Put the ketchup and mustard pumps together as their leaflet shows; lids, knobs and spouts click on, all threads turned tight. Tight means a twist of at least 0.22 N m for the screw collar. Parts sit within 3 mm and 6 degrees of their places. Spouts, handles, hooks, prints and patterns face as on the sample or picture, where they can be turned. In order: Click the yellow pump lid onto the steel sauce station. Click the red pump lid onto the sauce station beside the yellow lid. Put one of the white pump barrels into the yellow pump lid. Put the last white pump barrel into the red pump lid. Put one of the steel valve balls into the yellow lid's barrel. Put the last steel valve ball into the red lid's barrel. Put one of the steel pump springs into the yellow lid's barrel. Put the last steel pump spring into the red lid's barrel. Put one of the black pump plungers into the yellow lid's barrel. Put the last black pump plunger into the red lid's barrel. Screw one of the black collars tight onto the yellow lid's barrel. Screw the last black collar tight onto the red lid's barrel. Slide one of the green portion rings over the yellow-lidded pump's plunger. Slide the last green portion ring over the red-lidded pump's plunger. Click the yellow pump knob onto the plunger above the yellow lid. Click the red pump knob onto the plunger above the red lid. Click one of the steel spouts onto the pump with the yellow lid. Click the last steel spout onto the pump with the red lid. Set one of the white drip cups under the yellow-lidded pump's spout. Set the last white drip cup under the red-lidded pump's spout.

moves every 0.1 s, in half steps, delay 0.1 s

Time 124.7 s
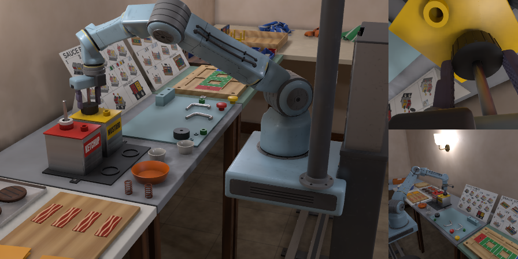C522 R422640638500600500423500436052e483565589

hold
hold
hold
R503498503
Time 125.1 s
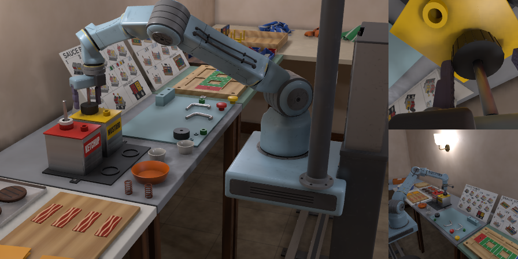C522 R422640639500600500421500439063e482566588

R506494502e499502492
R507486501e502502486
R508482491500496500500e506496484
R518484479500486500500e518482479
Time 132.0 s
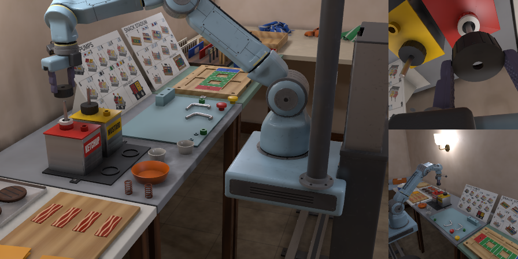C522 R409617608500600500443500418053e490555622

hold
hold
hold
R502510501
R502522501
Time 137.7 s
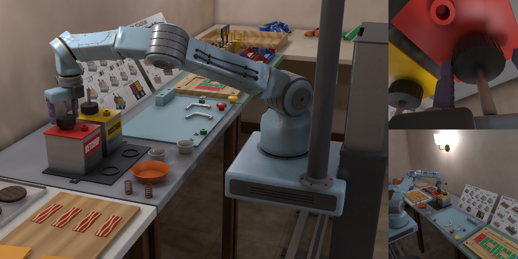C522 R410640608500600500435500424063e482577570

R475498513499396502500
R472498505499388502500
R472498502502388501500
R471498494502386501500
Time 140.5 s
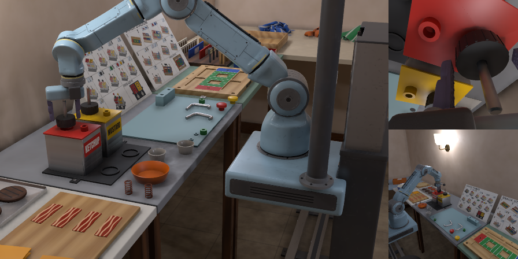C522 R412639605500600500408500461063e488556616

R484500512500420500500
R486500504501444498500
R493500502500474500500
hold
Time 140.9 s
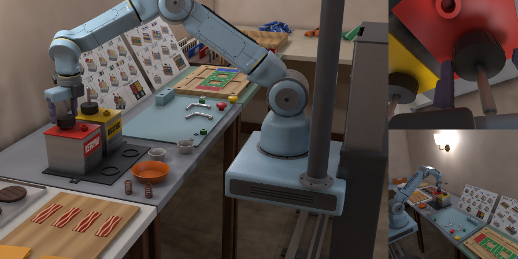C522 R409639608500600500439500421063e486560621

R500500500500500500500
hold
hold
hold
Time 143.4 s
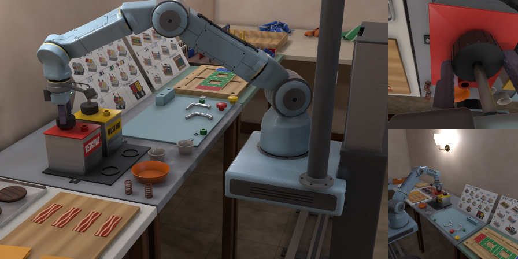C522 R405640596500600501512499599052e483563597

R481506516500618500500
R484506521500618500500
R490506523500614500500
R495506524500616500500
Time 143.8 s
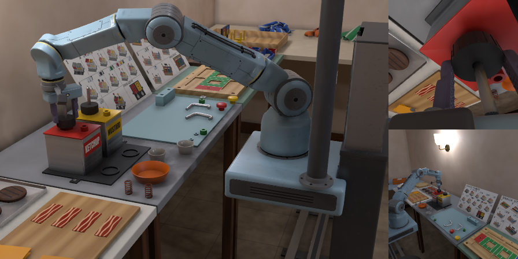C522 R400640599500600501583499556052e479569593

R500506527500616500500
R506506527500614500500
R510506525500614500500
R516506522500616500500
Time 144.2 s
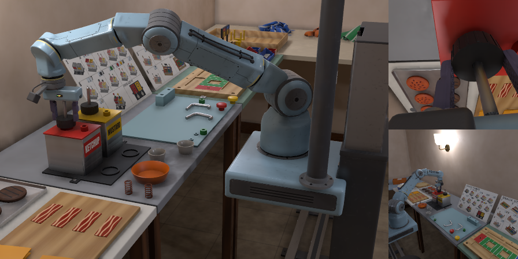C522 R399640605500600500597500474052e478572591

R521506518500614500500
R524508515500614500500
R526508509500612497500e507508458
R529508504500614497500
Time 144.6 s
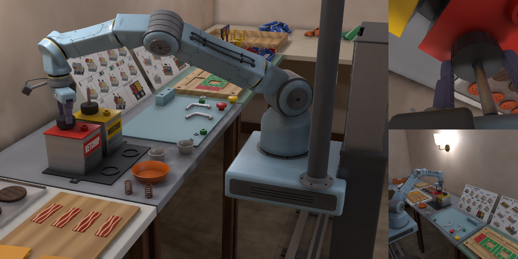C522 R402640609499600500543500410052e479572586

R528508498500614497500
R528508492500614497500
R522508490500604497500
R518508489500586497500e501530456
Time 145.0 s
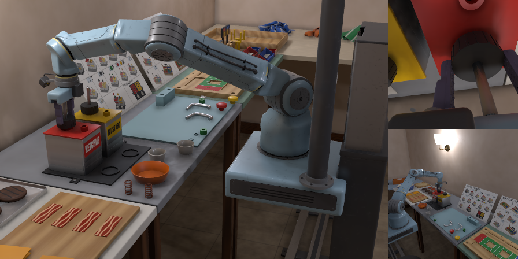C522 R408640609499600500460499408052e481574576

R511508491500556497500e497536463
R507508495500526497500e497524479
hold
hold
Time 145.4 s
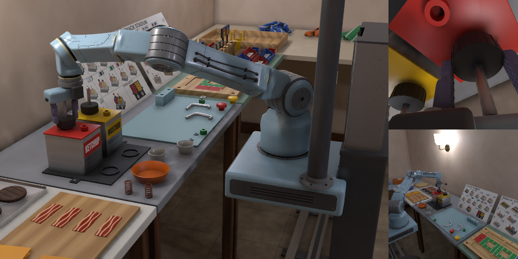C522 R410640608499600500425499434052e482579569

hold
R501504498500500497511
R502502501500496497500e494514498
R499500507500470500500e497508500
R494498513500442500500
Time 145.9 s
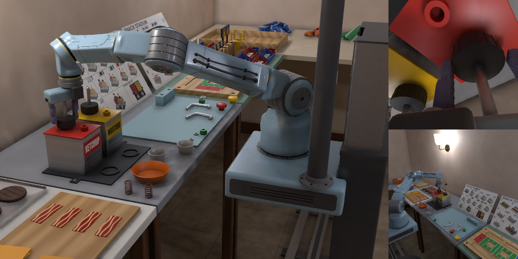C522 R410640608500600500425500434063e481580568

R486496517500416500500
R475498513500396500500
R472498505502388501500
R470496501502386501500
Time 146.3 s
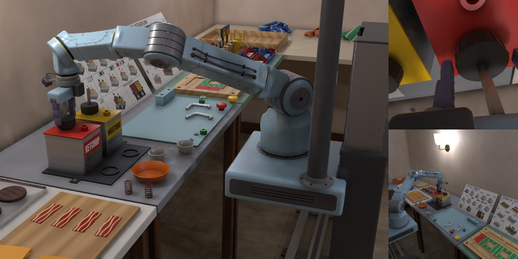C522 R407640611500600500474500403063e480577575

R471496494500386500500
R472498489500386500500
R478500483499386502500
R481500479500388500500
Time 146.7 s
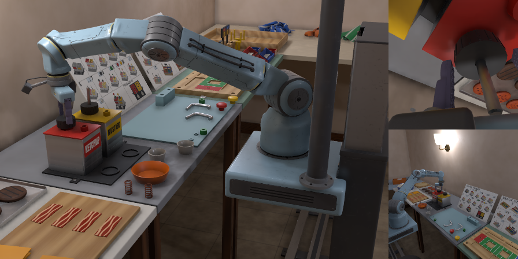C522 R401639609500600501557500418063e478575585

R487500475500388500500
R491500471500386500500
R498498472500386500500
R504500471500386500500
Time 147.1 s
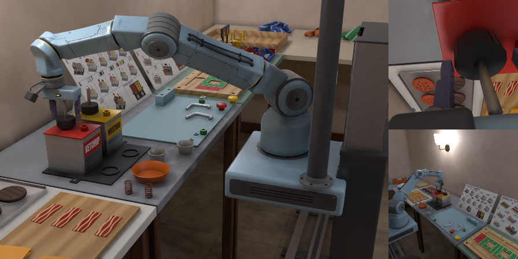C522 R398640604500600500599500488063e477574589

R511500472500386500500
R515500473500388500500
R521500479500388500500
R524500484500386500500
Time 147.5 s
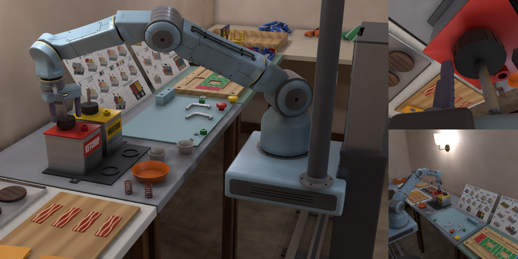C522 R400639598500600500574500567063e479569591

R528500490500386500500
R528500495500386500500
R530500502500386500500
R528500508500386500500
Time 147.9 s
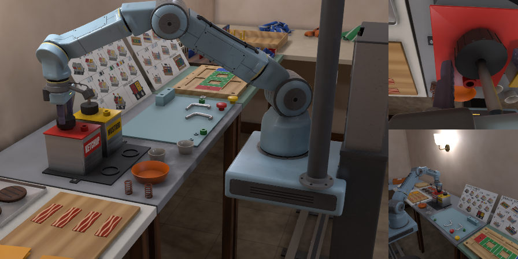C522 R406640595500600500498500600063e483562595

R525500514500386500500
R523500520500386500500e515478534
R520500523500388500500
R513500525500390500500
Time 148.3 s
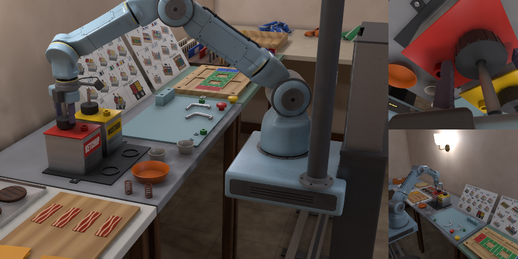C522 R411640598500600500423500564063e487557603

R505500528500394500500
R502500528500396500500
R496500526500398500500
R492500525500398500500
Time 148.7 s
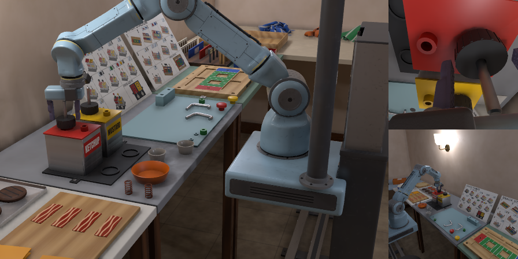C522 R413639604500600500401500489063e488555612

R487500521500404500500
R484500512500420500500
R485500505500444500500
hold
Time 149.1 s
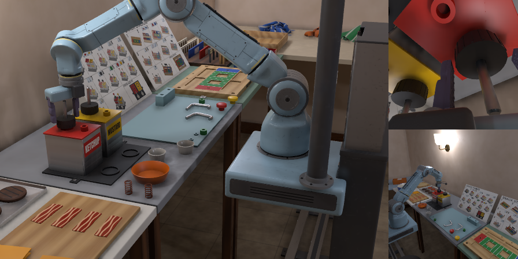C522 R410639608500600500431500427063e486558619

R497500500500494500500
R500500500
hold
R501500498500502500487
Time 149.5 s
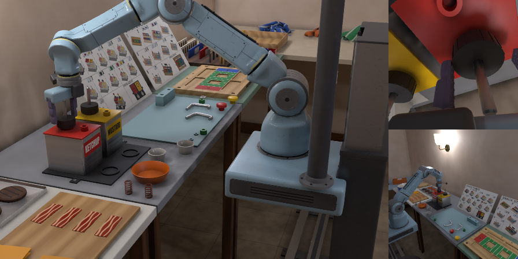C522 R409639608500600500440500420063e485560620

hold
R500500500
hold
R501502498500514500494
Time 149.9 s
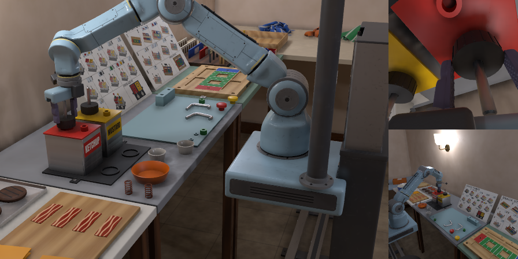C522 R409639608500600500440500420054e486560620

R507502492500540500500
R510504488500568500500
R510506482500588500500
R507508480500596500500
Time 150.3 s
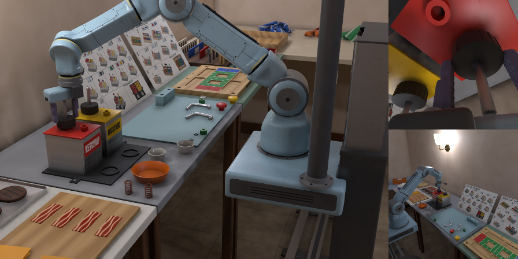C522 R411640607500600500420500441053e486558618

R504508477499602502500
R500508476499606502500
R496508478500610500500
R490506478500610500500
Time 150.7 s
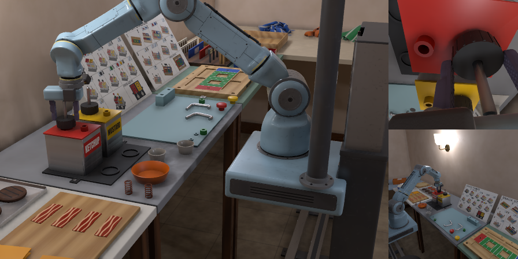C522 R412640602500600500401500512053e487556610

R487506481500610500500e491514452
R482506484500610500500e488518453
R479506487500612500500
R477506493500612500500
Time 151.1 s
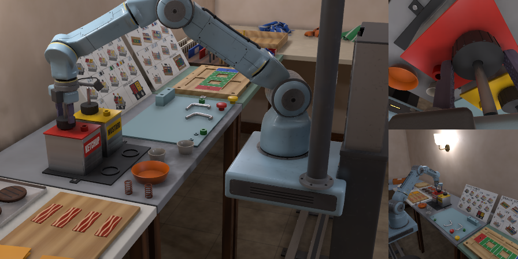C522 R410640598500600500433500575053e486558600

R477506499500612500500
R476506503500612500500
R479506509498612499500
R481506513498612499500
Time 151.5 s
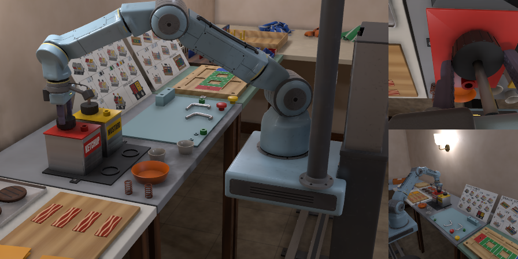C522 R405640596500600501510499599053e482564594

R483506517498614499500
R487506521500614500500
R493506523500612500500
R497506524499612502500
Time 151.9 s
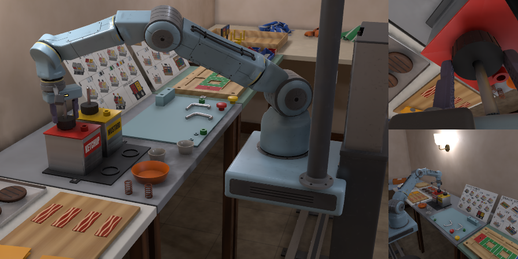C522 R400640600500600501586499551053e479570591

R502506525497614500500
R507506525498610499490e497514482
R512506523500612500500
R517508520501612498500
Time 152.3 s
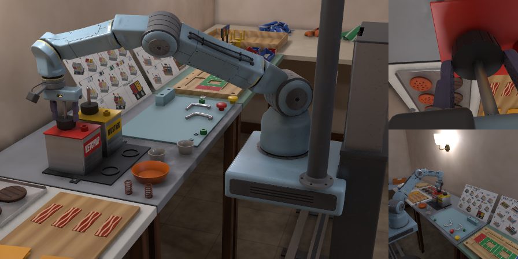C522 R399640605500600500595500470053e478574588

R520508517500610497500
R524508513500610497500
R525508508500610497500
R524508503500606497500
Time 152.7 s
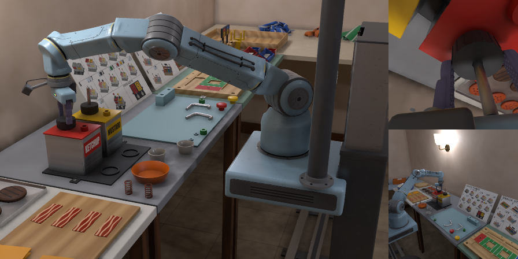C522 R402640609499600500542500409053e479574583

R521508500498590499500
R517508496498572499500
R512508495497556497500
R510508495497544497500e500516482
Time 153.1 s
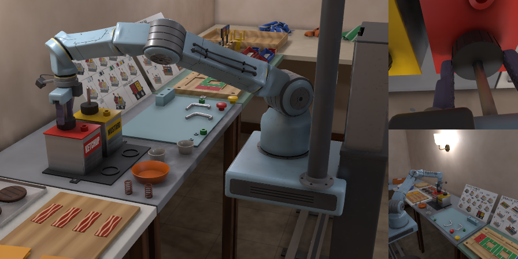C522 R407640610499600501476501403053e480576575

R507508495498534499500
R505506497500526500500
R503506497501514498500
R500506500501506498500
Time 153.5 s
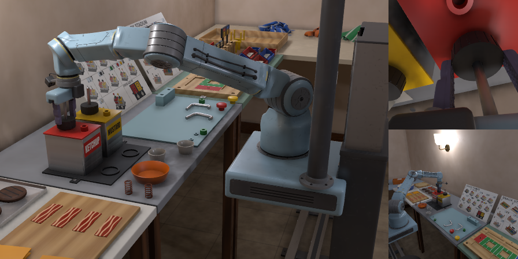C522 R409640609499600499453499412052e481577572

hold
hold
R504506498501522498500
R507506495501542498500
